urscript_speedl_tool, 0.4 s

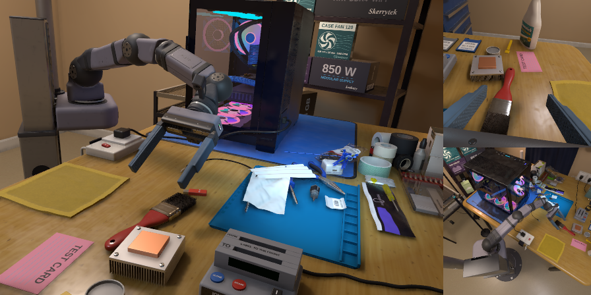R -106 285 617, -40 54 -74, -88 0 48, 113. Camera 366, 3 34 94, 100 -8 0

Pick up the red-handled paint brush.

speedl(in_tool([-0.074, -0.039, 0.084, 0.06, 0.00, -0.03]), a=5)
rq_move(30)
